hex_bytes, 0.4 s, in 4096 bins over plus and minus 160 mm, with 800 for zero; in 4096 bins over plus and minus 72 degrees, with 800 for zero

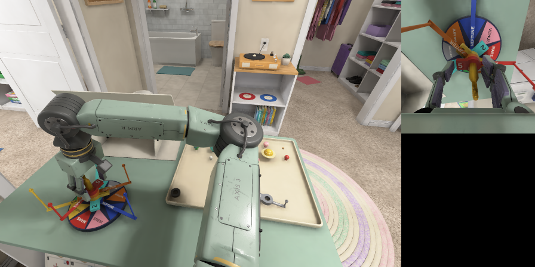R -311 438 334, -16 99 7, -39 0 -92, 59. Base. Camera 532, 0 61 79, 100 0 0

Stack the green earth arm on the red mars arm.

7C57FE6AC80080080081D800800800
